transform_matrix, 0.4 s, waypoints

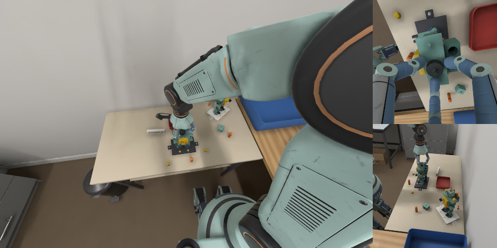R 326 207 184, 0 0 -100, 81 -59 0, 35, tips 0 -26 147, 22 13 146, -22 13 147. Base. Camera 43 206 705, 53 -3 -85, -6 -100 0
matrix: 0.590 0.807 0.003 0.326 0.807 -0.590 -0.001 0.207 0.000 0.003 -1.000 0.184; gripper: 0.035; thumb: 0.000 -0.026 0.147; index: 0.022 0.013 0.146; middle: -0.022 0.013 0.147
base: 0.000 0.000 0.000

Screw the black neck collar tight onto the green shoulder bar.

matrix: -0.221 0.975 0.004 0.326 0.975 0.221 0.002 0.207 0.001 0.004 -1.000 0.184
